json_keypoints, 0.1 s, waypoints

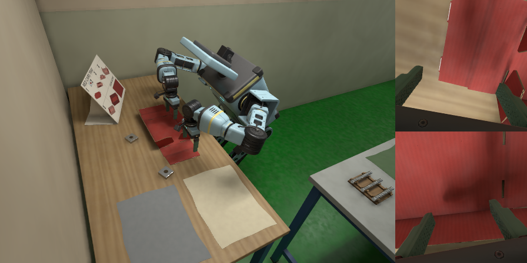R 457 -51 878, 0 0 -100, 13 -99 0, 81. L 465 228 879, 0 0 -100, 2 -100 0, 109. Base. Camera 878 1029 1688, -38 -68 -63, -89 45 6
{"right": {"points": [457.0, -50.9, 997.8, 450.5, -0.4, 877.9, 463.3, -101.1, 877.7]}, "left": {"points": [464.7, 228.1, 998.9, 466.1, 163.1, 879.1, 463.3, 292.5, 878.8]}, "base": [0.0, 0.0, 0.000]}

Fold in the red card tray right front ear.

{"right": {"points": [452.5, -71.9, 1012.4, 441.3, -25.6, 892.6, 461.3, -118.0, 892.3]}, "left": {"points": [472.0, 220.9, 1011.8, 472.2, 157.1, 891.3, 469.4, 286.5, 892.3]}, "base": [0.1, -0.5, -0.001]}
